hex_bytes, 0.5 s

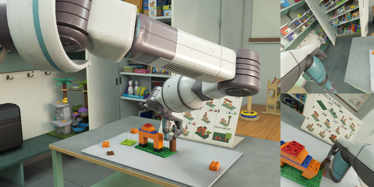R 147 455 1285, 4 100 5, 71 -6 70, 7, tips 24 38 132, 27 76 135, 9 56 78. L -436 56 1383, 0 100 0, 14 0 -99, 119, tips 22 14 152, 30 -130 154, 6 -130 154. Camera 522, 0 18 98, 100 1 0

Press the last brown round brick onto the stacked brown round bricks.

8017F089D8008007FFFFF8008008008008008008008008008028028008008007FF000800800800800800800800800800
